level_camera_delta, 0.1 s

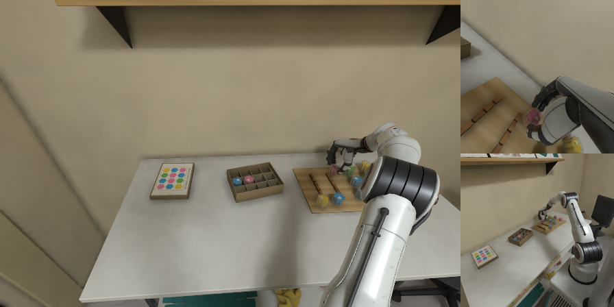R 499 635 745, -1 100 5, -17 -5 98, 43, tips 21 34 177, 33 98 178, 9 99 178, -14 57 93, -30 56 84. Base. Camera 699, 0 60 80, 100 0 0

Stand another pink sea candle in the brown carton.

R499505500501500500491t500505500i500494500m500495500r500500500l500501500 B500500500
